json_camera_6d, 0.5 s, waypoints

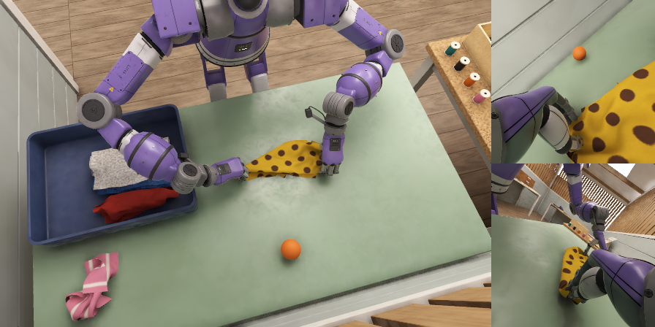R -24 30 1075, 29 26 92, 88 -45 -15, 0, tips 11 45 125, 21 48 125, 1 50 127, -12 47 122. L 257 -1 1093, -1 37 93, -3 -93 37, 29, tips 15 -25 124, 21 -69 126, 4 -69 125, -13 -70 122. Base. Camera 1040, 1 -37 -93
{"right": {"position": [-0.024, 0.030, 1.075], "rotation": [-0.376, -0.857, 0.354, 0.882, -0.448, -0.148], "gripper": 0.000, "thumb": [0.011, 0.045, 0.125], "index": [0.021, 0.048, 0.125], "middle": [0.001, 0.050, 0.127], "ring": [-0.012, 0.047, 0.122]}, "left": {"position": [0.257, -0.001, 1.093], "rotation": [-1.000, 0.026, -0.016, -0.030, -0.929, 0.368], "gripper": 0.029, "thumb": [0.015, -0.025, 0.124], "index": [0.021, -0.069, 0.126], "middle": [0.004, -0.069, 0.125], "ring": [-0.013, -0.070, 0.122]}, "base": [0.000, 0.000, 0.000]}

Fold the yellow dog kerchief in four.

{"right": {"position": [-0.024, 0.030, 1.075], "rotation": [-0.375, -0.857, 0.353, 0.882, -0.448, -0.148], "gripper": 0.000, "thumb": [0.018, 0.073, 0.112], "index": [0.019, 0.032, 0.117], "middle": [0.005, 0.040, 0.121], "ring": [-0.012, 0.047, 0.122]}, "left": {"position": [0.256, 0.002, 1.101], "rotation": [-1.000, 0.027, -0.017, -0.031, -0.930, 0.368], "gripper": 0.023, "thumb": [0.015, -0.029, 0.124], "index": [0.021, -0.063, 0.126], "middle": [0.004, -0.064, 0.125], "ring": [-0.013, -0.065, 0.122]}, "base": [0.000, 0.000, 0.000]}
